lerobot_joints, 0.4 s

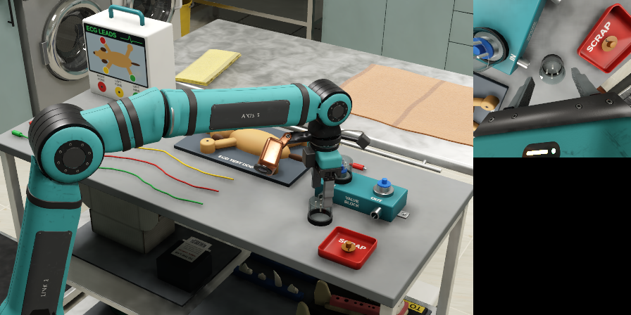R joints 26 11 87 0 82 -167, 699 -308 75, 0 0 -100, -62 -78 0, 74. Camera -486 -1064 988, 66 56 -51, 64 -77 -1
{"j1.pos": 25.7, "j2.pos": 10.8, "j3.pos": 87.4, "j4.pos": 0.0, "j5.pos": 81.6, "j6.pos": -167.0, "grip.pos": 67}

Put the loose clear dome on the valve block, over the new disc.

{"j1.pos": 25.7, "j2.pos": 10.9, "j3.pos": 88.5, "j4.pos": 0.0, "j5.pos": 80.5, "j6.pos": -167.0, "grip.pos": 67}
